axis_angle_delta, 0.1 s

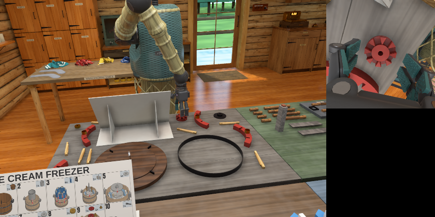R 414 102 52, -1 0 -100, -98 -18 1, 86. Base. Camera 1705 -115 696, -90 7 -43, 10 99 -5

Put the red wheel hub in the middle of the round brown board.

position: 0.0 0.0 -0.6
base: 0.0 0.0 0.0
